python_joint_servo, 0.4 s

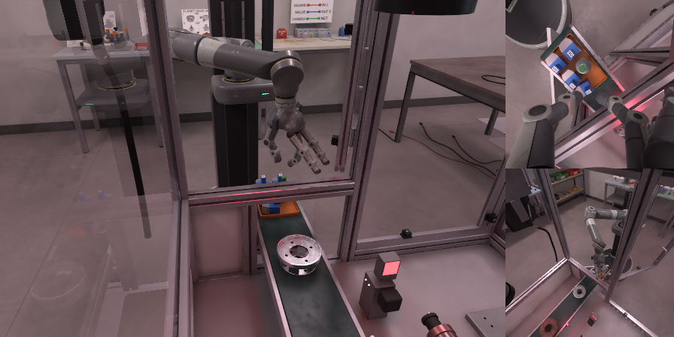R joints 47 75 86 100 136 -100 -140, 613 46 192, -1 3 -100, 73 68 1, 24, tips 0 -25 176, 30 124 157, 0 22 178, -30 124 157. Torso joints 720. Base. Camera 1516 -245 695, -85 18 -50, 21 98 -1
arm.servo_j([0.820, 1.317, 1.506, 1.753, 2.370, -1.744, -2.447])
arm.gripper.move(0.024)
arm.move_thumb(0.000, -0.025, 0.176)
arm.move_index(0.030, 0.124, 0.157)
arm.move_middle(0.000, 0.022, 0.178)
arm.move_ring(-0.030, 0.124, 0.157)
torso.move(0.720)
base.move(0.000, 0.000, 0.000)

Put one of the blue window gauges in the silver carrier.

arm.servo_j([0.893, 1.484, 1.547, 2.021, 2.219, -1.830, -2.839])
arm.move_thumb(0.000, -0.024, 0.176)
arm.move_middle(0.000, 0.023, 0.178)
